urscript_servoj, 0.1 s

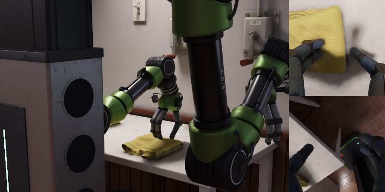R joints 0 5 126 31 -98 140, 501 -164 122, 9 0 -100, -61 -79 -6, 89, tips 0 -54 145, 12 53 147, -12 53 147. L joints -1 14 101 5 -87 171, 559 208 37, -20 4 -98, 96 -19 -21, 48, tips 0 33 145, 12 -32 147, -12 -32 147. Torso joints 551. Base. Camera -561 -623 431, 76 62 -18, 63 -77 -1
servoj([-0.0030, 0.0959, 2.1993, 0.5344, -1.7027, 2.4490]) # right
rq_move(74) # right
set_thumb([0.000, -0.054, 0.145]) # right
set_index([0.012, 0.053, 0.147]) # right
set_middle([-0.012, 0.053, 0.147]) # right
servoj([-0.0202, 0.2484, 1.7637, 0.0800, -1.5262, 2.9845]) # left
rq_move(158) # left
set_thumb([0.000, 0.033, 0.145]) # left
set_index([0.012, -0.032, 0.147]) # left
set_middle([-0.012, -0.032, 0.147]) # left
set_torso([0.551])
set_base([0.000, 0.000, 0.0000])

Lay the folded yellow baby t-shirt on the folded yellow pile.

rq_move(73) # right
set_index([0.012, 0.052, 0.147]) # right
set_middle([-0.012, 0.052, 0.146]) # right
servoj([-0.0222, 0.2415, 1.7493, 0.0780, -1.5035, 2.9839]) # left
